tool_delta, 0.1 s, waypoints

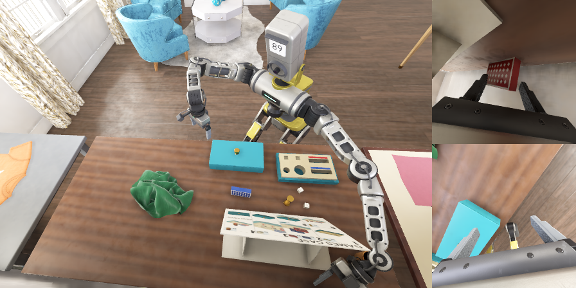R -116 740 607, 0 100 0, -65 0 76, 110. L 326 843 -45, -72 53 -44, 52 0 -85, 68. Base. Camera 1674, -5 82 57, 100 6 0

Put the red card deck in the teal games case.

L501500503 B500500500
